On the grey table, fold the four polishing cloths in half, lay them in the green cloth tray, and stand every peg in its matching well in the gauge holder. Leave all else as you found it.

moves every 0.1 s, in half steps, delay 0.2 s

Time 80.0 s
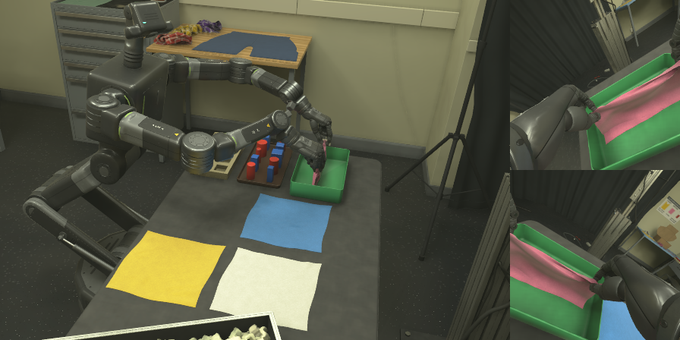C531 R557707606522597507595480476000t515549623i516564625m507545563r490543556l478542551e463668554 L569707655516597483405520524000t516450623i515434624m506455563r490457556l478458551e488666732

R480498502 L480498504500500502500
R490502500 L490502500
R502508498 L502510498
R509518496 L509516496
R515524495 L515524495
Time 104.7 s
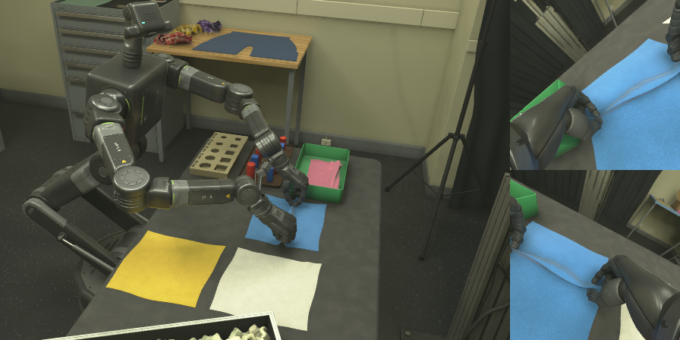C531 R529728537506597524597500476003t515537624i515565625m507544574r490540566l479539560e425675516 L541728583500600498403500525000t516462622i517447623m507455563r490457556l478458551e491671665

Rt500504500 Li501507498
Rt500505500 Li501508497
Rt500506500 Lt501491497
Rt500508499
hold
R500508502i500499500
R500506502t500508497i501494499m500499499r500500499l500500499
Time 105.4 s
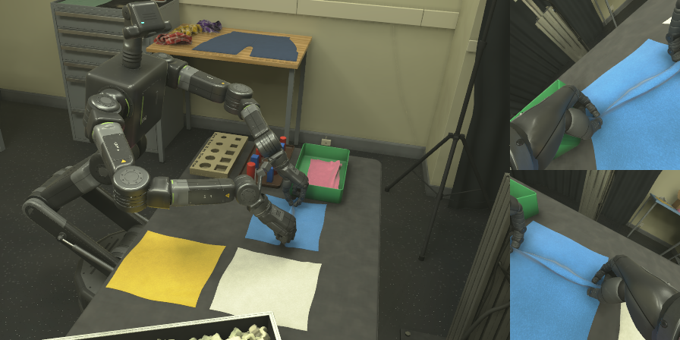C531 R529727537505597524597501476000t516540626i515565625m507544574r490540566l479539560e426675516 L541728583500600498403500525000t516461623i517447623m507455563r490457556l478458551e490671665

Rt500513495i501489497m500500497r500500497l500500497
Rt501515494i502487496
Rt501512495m500500497r500500497l501500497
R496504503m500500497r500500497
Rm500500497r500500497l501501498 L499506504
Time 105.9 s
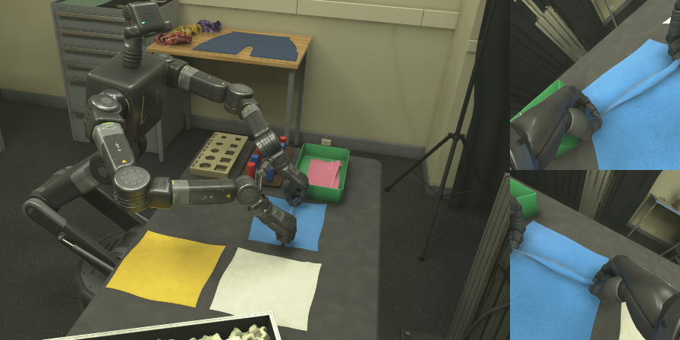C531 R529728537505597524597501476000t516546624i516561624m507544571r490540563l479539557e426675516 L541728583499600498403500525000t516461623i517447623m507455563r490457556l478458551e491671665

R497506505m500500497r500500497l500500498
Rm500500497r500500497l500500498
Rm500500497l500500498
Rm500500497r500501498l500501498
Rm500500497
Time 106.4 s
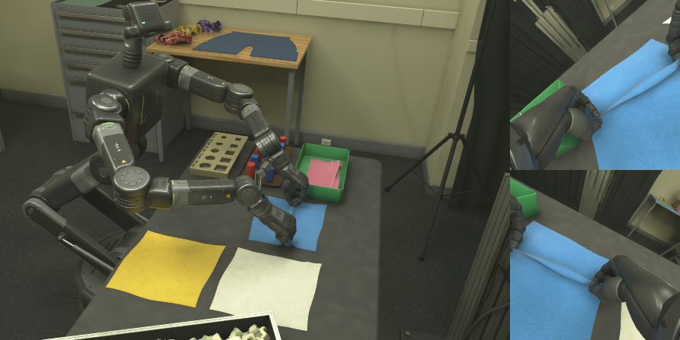C531 R529728537506597524597500476000t516546624i516561624m507544566r490540558l479539553e425675516 L541728583499600498403500525000t516461623i517447623m507455563r490457556l478458551e491671665

Rm500501498l500501499
Rr499501499l500501499
hold
Rr500501499l500501499
Rr500502499
hold
L499504504
R496502503 L499500504
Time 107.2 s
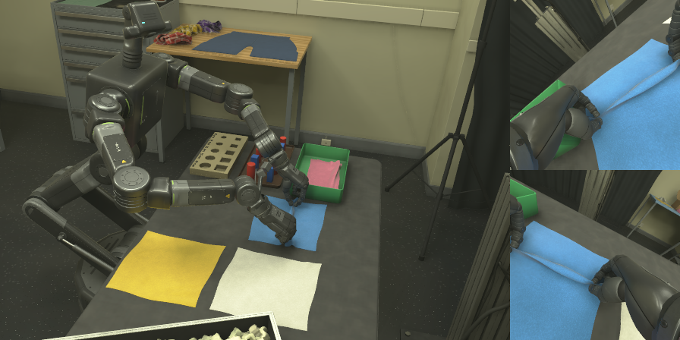C531 R529728537506597524597500476000t516546624i516561624m507545563r490543556l478542551e425675516 L541728583499600498403500525000t516461623i517447623m507455563r490457556l478458551e491671665

R496494503 L499492504
R495484503 L501482506502498500500
R495472503 L501472504
R494460501t500507497i500494498 L501460504
R494454501t500503499i500497500 L501456504
R496452501m500500501r500500501l500500501 L501452504
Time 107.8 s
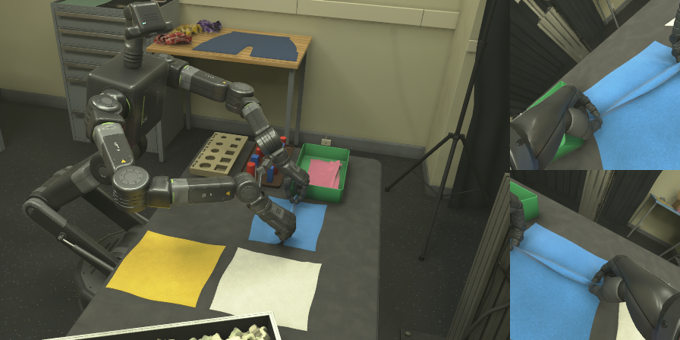C531 R528723537505597524597501476000t516546624i516561624m507545563r490543556l478542551e425673515 L542722583500600499403500524000t516461623i517447623m507455563r490457556l478458551e491668666

R498452502 L499454504
R498452502498500500500t500505499m499499502r500499501l501499502 L501450504
R498450502i500496499r500499501 L499450504498500500500
R498450502498500498500 L499450504e503472505
R500448502496500499500t500505498 L499450504496500499500
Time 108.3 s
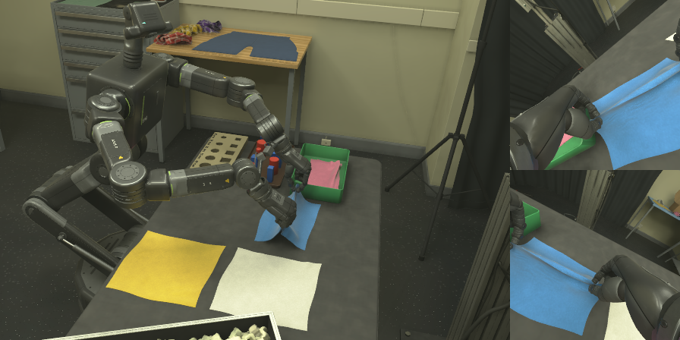C531 R528712537505597523597501476000t516546624i516561625m506544565r490542557l479541552e425669514 L542712584499600498403500524000t516461623i517447623m507455563r490457556l478458551e492663667

R498452502 L499452506
R499450504496500499500 L499452506496500499500
R499452506496500499500e506478501 L499452506496500499500
R499452506496500499500e508476500 L500454508496500499500
R500454510496500499500 L500454512496500499500
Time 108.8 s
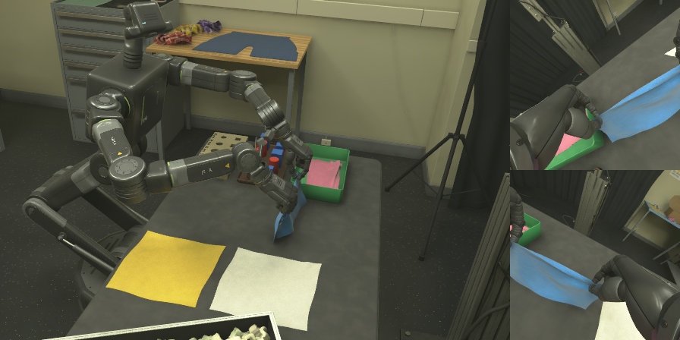C531 R528700537506598520597499476000t515546624i515561625m506544565r490542558l479541553e426664514 L542700584500600495403502524000t516461623i517447623m507455563r490457556l478458551e494657669

R501456514496500499500 L502456518496500499500
R504454518496500499500 L504454520496500499500
R504456520496500499500 L502458522496500499500
R502462520496500499500 L502462522496500499500
R502470518496500499500 L502470518496500499500
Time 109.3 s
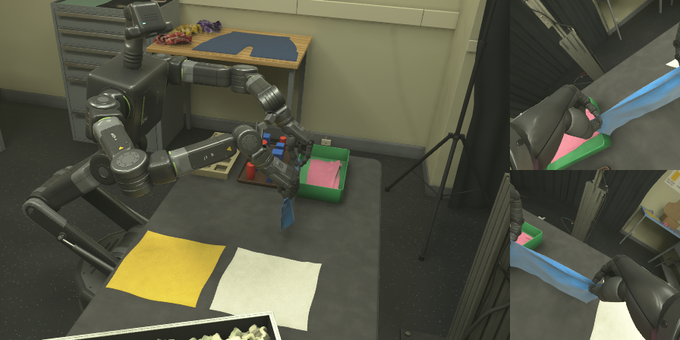C531 R529689541507598517597497476000t515546624i515561625m506544565r490542558l479541553e428660515 L543689587502600491403504524000t516461623i517447623m507455563r490457556l478458551e495653674

R500478512496500499500t500506498i501495498 L501478514498500498500e501488514
R502484510t500505499 L500484510
Rt500506498
R498496502t500505498
Ri500495499
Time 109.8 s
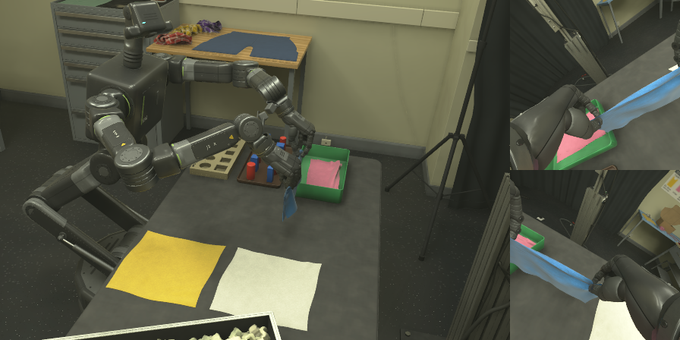C531 R530684543508599514597496476000t516547624i516562625m506544565r490542558l479541553e430658516 L543684590502599490403505524000t516461623i517447623m507455563r490457556l478458551e496650677

hold
hold
hold
L499498504
hold
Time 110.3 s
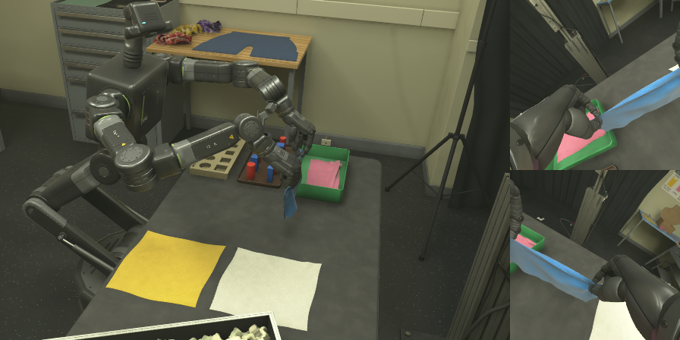C531 R530684543508599514597496476000t515546624i515561625m506544565r490542558l479541553e430658516 L543684590502599490403505524000t516461623i517447623m507455563r490457556l478458551e496650677

hold
Rt500506498
hold
hold
Rt500508497i501494498l500500499
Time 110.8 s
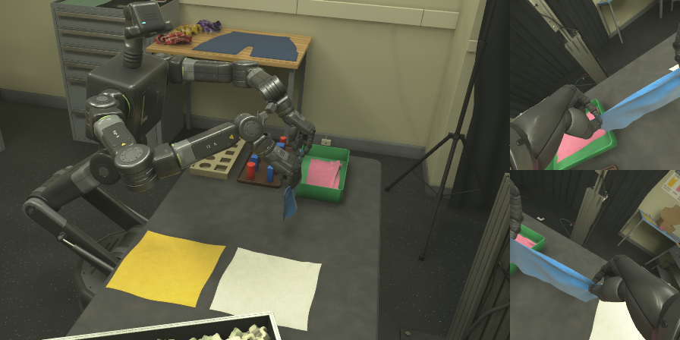C531 R530684543508599514597496476000t515546624i515561625m506544565r490542558l479541553e430658516 L543684590502599490403505524000t516461623i517447623m507455563r490457556l478458551e496650677

Ri501493498m500501499r500501499l500501499
R498496502t500510497i501492498m500501498 L499496504
R500496508t501511496i502490497r500501499l500501499 L500496508498500500500
R501494514t501513495i502489496 L501494514
R502492522498500498500t501511496i502490497r499500499 L502494522498500498500
R504490528t500506498i500494499 L504492528
R507488533496500499500t500505498i500496499m500500501 L507490533
